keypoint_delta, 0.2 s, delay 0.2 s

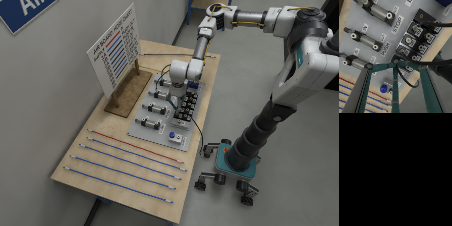R 36 885 629, 0 100 0, 94 0 -33, 2, tips 0 -5 199, 9 7 200, -6 3 200. Base. Camera 1841, 0 83 56, 100 1 0

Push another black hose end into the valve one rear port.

R498508503505500499497500502t500506498i488492496m509495496 B500500500
